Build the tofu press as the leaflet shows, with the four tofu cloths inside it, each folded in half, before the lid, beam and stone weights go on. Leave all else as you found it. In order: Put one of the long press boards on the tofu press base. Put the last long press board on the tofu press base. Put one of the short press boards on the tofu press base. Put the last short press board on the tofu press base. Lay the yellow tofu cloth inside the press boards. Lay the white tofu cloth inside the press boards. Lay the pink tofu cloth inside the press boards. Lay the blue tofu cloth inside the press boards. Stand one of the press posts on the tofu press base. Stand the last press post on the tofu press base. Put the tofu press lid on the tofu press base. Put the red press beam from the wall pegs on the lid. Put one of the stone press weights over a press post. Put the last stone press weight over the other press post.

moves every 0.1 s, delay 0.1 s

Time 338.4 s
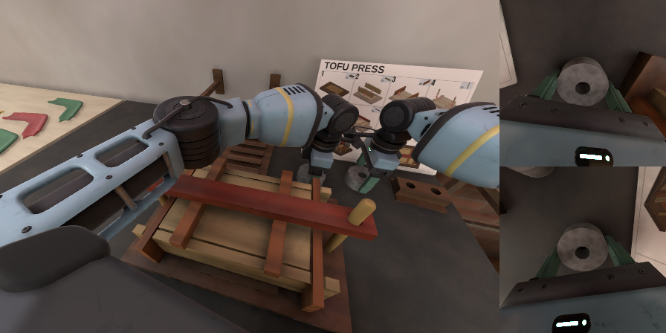C546 R583604333498600498524502597080e599543258 L547604336500600499475500403079e475544310 E522546

R500500500500500500490 L500500500500500500490
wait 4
R500495500 L500495500
R500488500 L499488500e499490501
R500479500 L499479500
R500474499 L498474499
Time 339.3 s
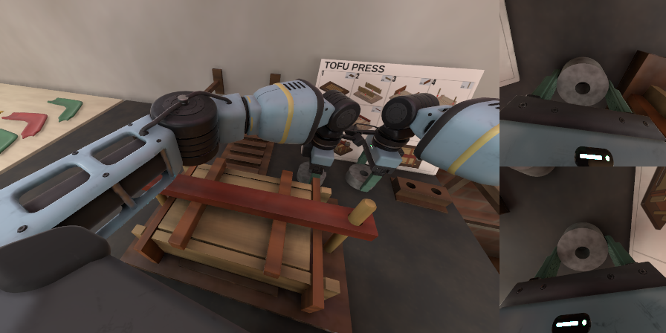C547 R583601333498600498524502597080e599542258 L547601336500600499475499403079e474542309 E522546

R500471499 L498471499
R500471499 L497471500
R499472499 L498472499
R499473499e498483499 L498473499
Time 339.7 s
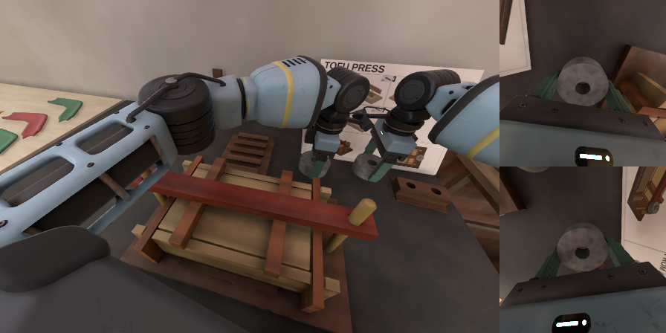C546 R584589333498600498524502597080e600537258 L546589336500600499475499403079e473536310 E522546

R499474499 L497473499
R499474499 L494474499
R497474498 L491474498
R497474496 L488474498e488483503
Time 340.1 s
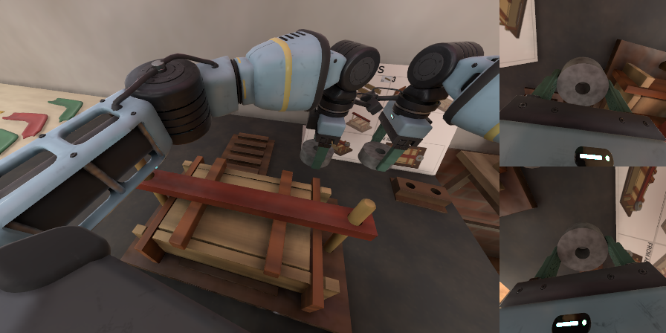C546 R583579332498600498524502597080e599531258 L544579335500600499475499403079e472531310 E522546

R496473495 L484473498
R494473494 L481472497
R492474493 L478472496
R492474492 L476473496
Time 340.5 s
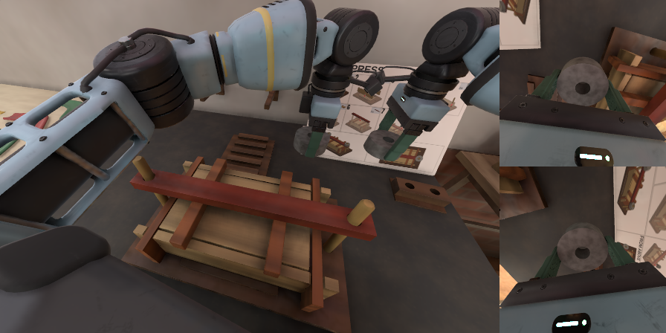C546 R581568330498600498524502597080e598526257 L537568334500600500475500403079e465525312 E522546

R493475492 L475474497
R492475493 L475474497e477485502
R491477493 L475476497e477486501
R490480492e499487496 L473480498e475490501
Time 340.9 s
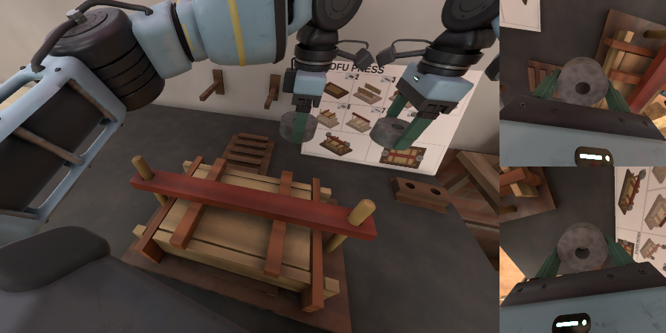C546 R578557327498600498524502597080e598521255 L526556333500600500475500403079e454518314 E522546

R490483491 L470483499e471493502
R489486490 L467486499e469495502
R486490489 L464491499e466498502
R485494489 L462494500e463501501
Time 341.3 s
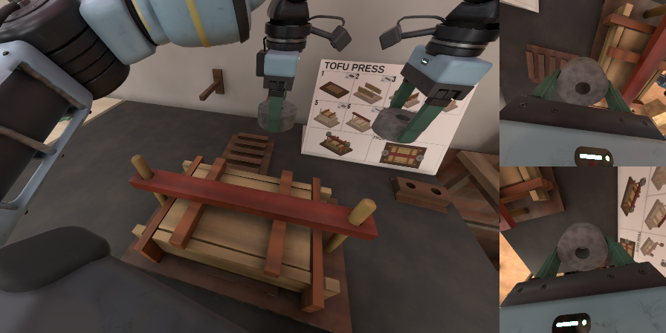C546 R573551323498600499524502597080e598516254 L513550332500600499475499403079e442515315 E522546

R485496489 L461496501e464502500
R485496489 L460498501e463503498
R485495488 L460498501e463503496
R485496488 L460498501e464505495
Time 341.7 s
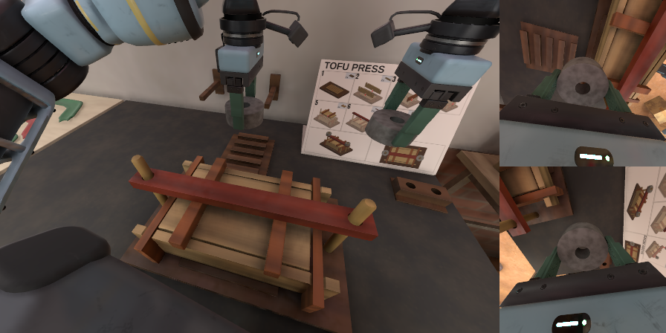C546 R566549318498600498524502597080e600515252 L495549332500600499475499403079e425515314 E522546

R484495489 L461497501e465503493
R484496489 L461497501
R485497488 L461497500
R486497488 L463498500
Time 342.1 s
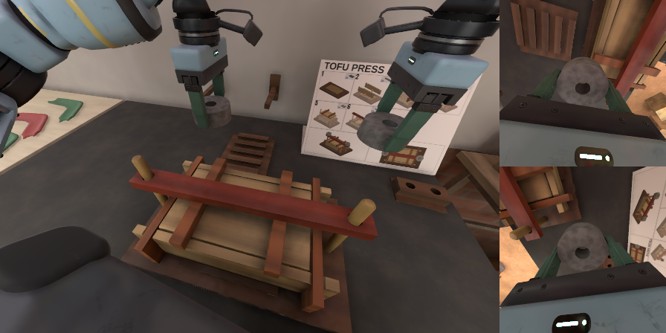C546 R560548313498600499524502597080e600514251 L478549333500600499475499403079e410518312 E522546

R487497490 L468498498
R488498491 L474499497
R489499491 L477499495
R490499490 L479500494
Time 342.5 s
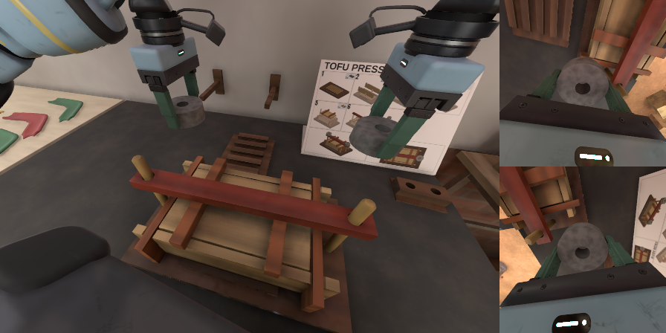C546 R554548309498600498524502597080e601513251 L465549332500600499475499403079e398521308 E522546

R490500490 L479500493
R490500491 L480500493
R491500492 L484500493
R493499494 L488499495e489499492
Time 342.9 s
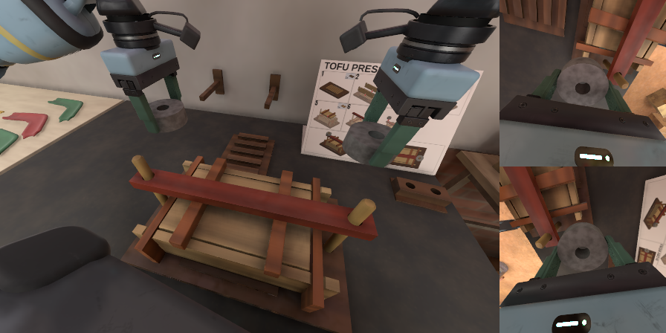C546 R550548305498600498524502597080e601513251 L456549329500600499475499403079e390523304 E522546

R497499496 L494499497
hold
L500499500
hold
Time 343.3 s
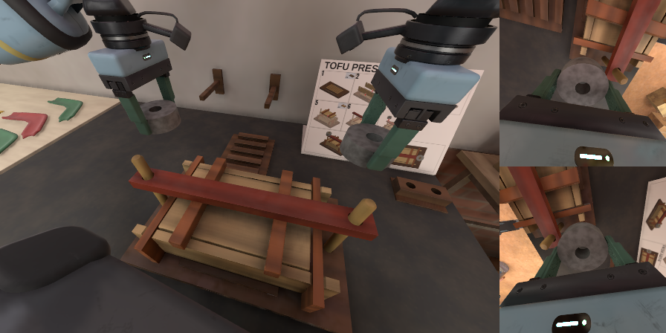C546 R549548304498600498524502597080e601513250 L454549328500600499475499403079e387523301 E522546

L500498499
R498499495e501495497 L499499495
R497500489 L498499490
R496499484 L496499485
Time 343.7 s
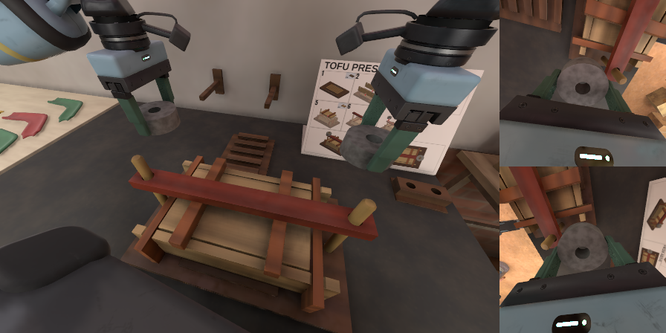C546 R548548302498600498524502597080e601512250 L453549327500600499475499403079e387523301 E522546

R495500482 L496499482
R495500481 L496500481
R495500481 L496500481
R494500481 L496499481
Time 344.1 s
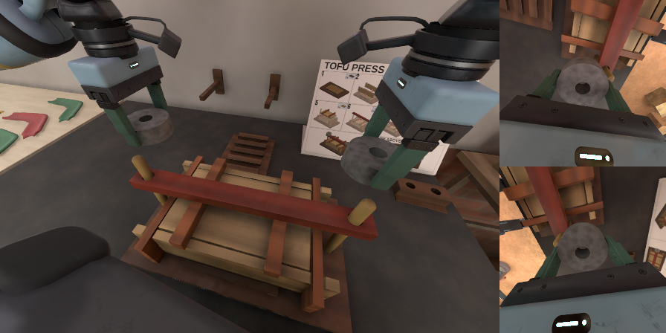C546 R546549295498600498524502597080e604512247 L452550319500600499475499403079e384524299 E522546

R494500481 L495499482
R495500481 L495500482
R495501481e505496493 L496500482
R496500484 L497499484
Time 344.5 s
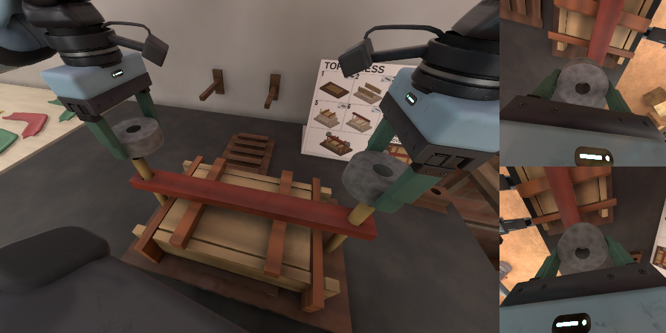C546 R544550286498600498524502597080e607512245 L450550311500600499475499403079e380525296 E522546

R497499488 L498499488
R498499494 L499500494
L499499498
hold
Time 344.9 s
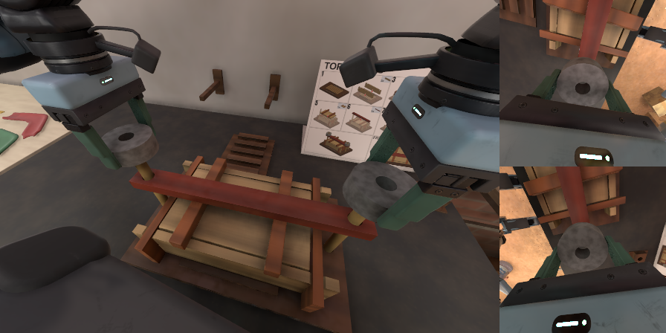C546 R543550282498600498524502597080e608511243 L449551307500600499475499403079e379525295 E522546

hold
R500502499 L500502498
R501506500 L500505497
R501510500 L500509498
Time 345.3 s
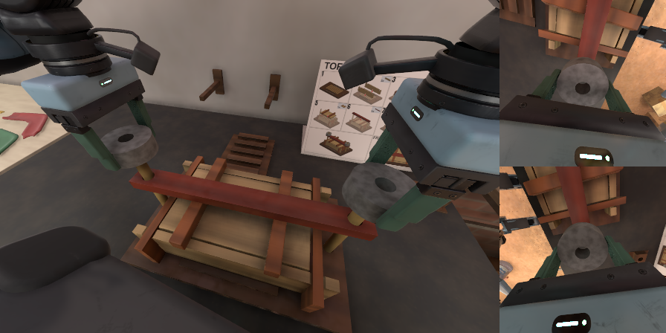C546 R543551282498600498524502597080e608511243 L449551307500600499475499403079e378525295 E522546

R500512500 L500511499
R500510499 L500510500
R500507499 L500507500
R500503500
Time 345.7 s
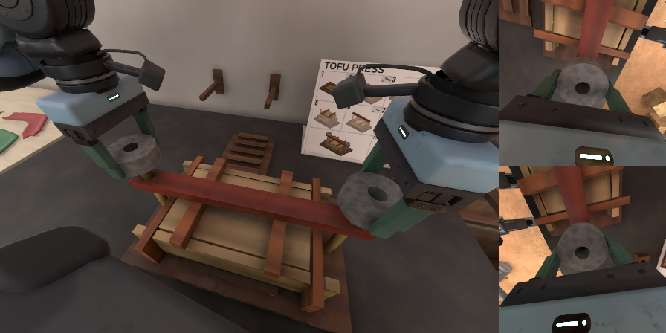C546 R543556282498600498524502597080e609514244 L449556306500600499475499403079e377527294 E522546

L500500500
hold
hold
R500504499 L500504499
R500510499 L500510499
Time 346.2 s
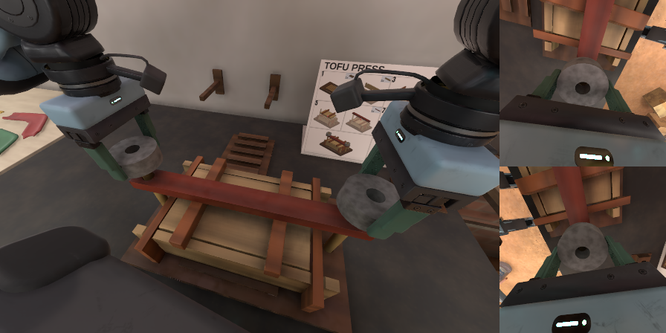C546 R543557282498600498524502597080e609515244 L449557306500600499475499403079e377528294 E522546

R500516500 L500515500
R500518500e502507501 L500518500
R500516499e502505500 L500516499
R499511499 L500510499
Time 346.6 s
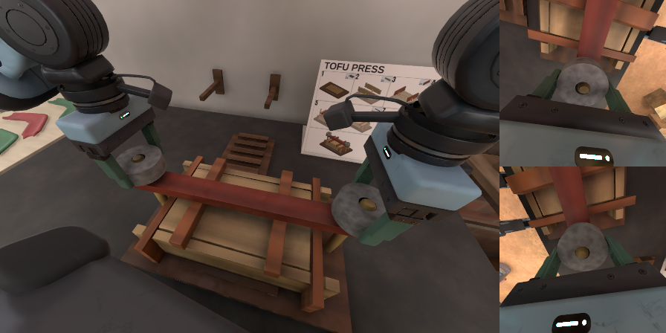C546 R543563282498600498524502597080e610518244 L449563306500600499475499403079e376530294 E522546

R499505500 L500504499
hold
L500502500
hold
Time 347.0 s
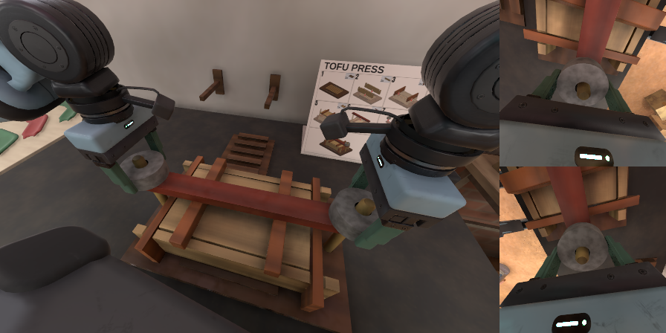C546 R543565282498600499524502597080e610519245 L449566306500600499475500403079e376531293 E522546

R500504500500500500527 L500503500500501500527
hold
hold
L500500500
hold
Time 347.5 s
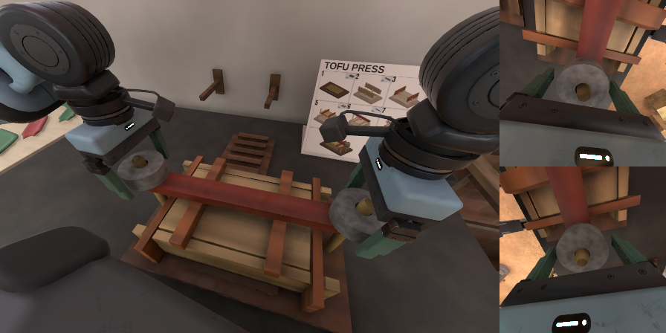C546 R543566282498600499524502597107e610519245 L449566306500600500474500403106e375532293 E522546

hold
hold
R500495500 L499495500e499495498
R501489499 L499489501
R502482499 L498482501
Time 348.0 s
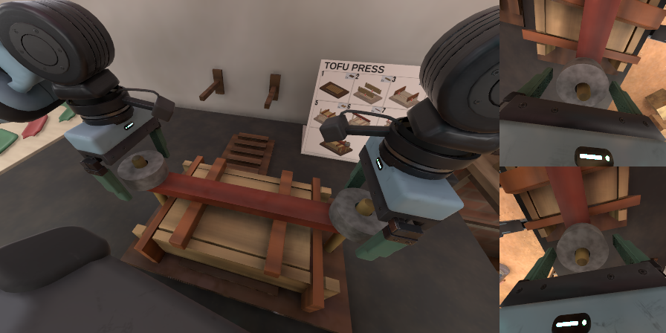C546 R543566282498600499524502597107e610519244 L449566306500600499474500403106e375531293 E522546

R505476500 L496476501
R509472498500500502500 L491472502499500498500
R515470496501501505500e512492482 L486471504498499495500
R524473492502501510500e524500470 L477475507497499490500
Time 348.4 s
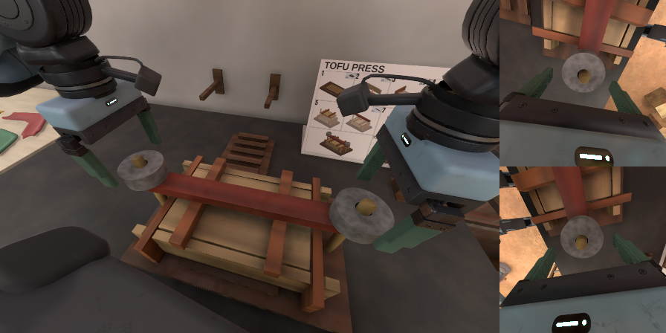C546 R545556281497600499524502597107e611515242 L447556307502600499474499403106e375528292 E522546

R532477490503500513500e531509462 L470479509496500485500
R533481490504500514500 L469481509496500484500
R530483491503500513500 L472484508496500486500
R525486493502500510500 L478488507497500489500
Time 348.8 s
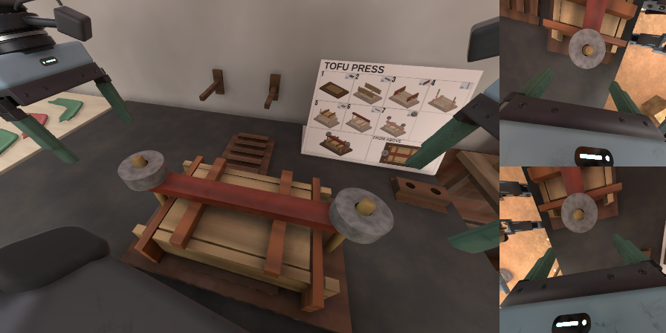C546 R557545278480598503524502597107e623518228 L435546310521598494475499403106e366533282 E522546

R520489494502500508500 L482490506498500491500
R514492496502500506500 L487493505498500494500
R509495497501500504500 L491495503499500496500
R504498499
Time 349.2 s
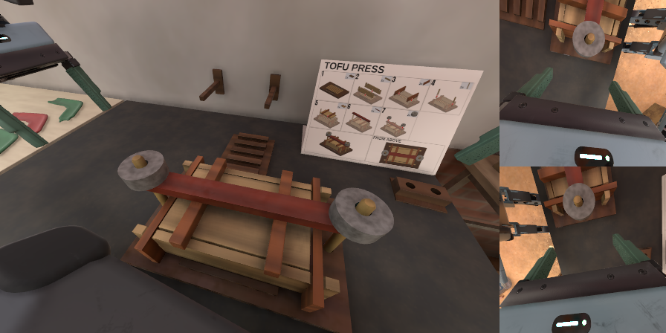C546 R566540275467594507524501597107e628522218 L427541313535593490474499403106e362536276 E522546

hold
hold
R500500500
hold
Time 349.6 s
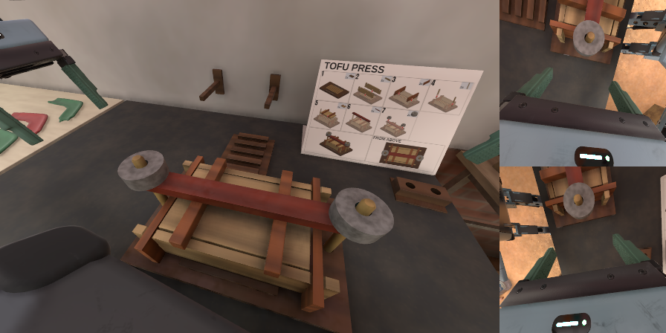C546 R567540275465594507524502597107e629523217 L426541313536593490474500403106e362536275 E522546

hold
hold
hold
hold
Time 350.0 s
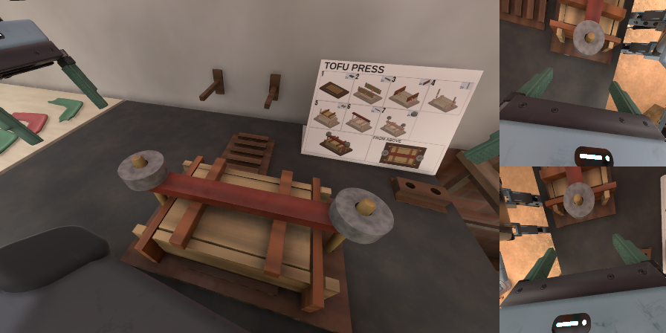C546 R567540275466594507524502597107e629523217 L426541313536593490474500403106e362536275 E522546

hold
hold
hold
hold
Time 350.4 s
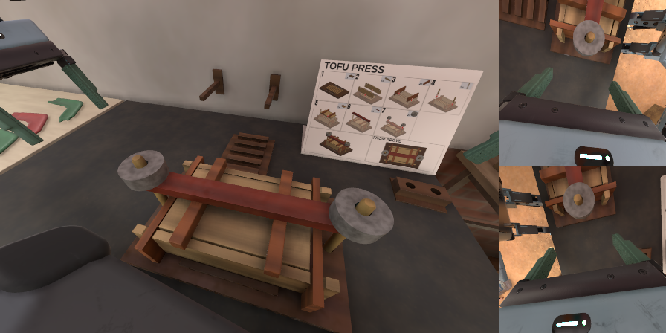C546 R567540275466594507524502597107e629523217 L426541313536593490474500403106e362536275 E522546

done
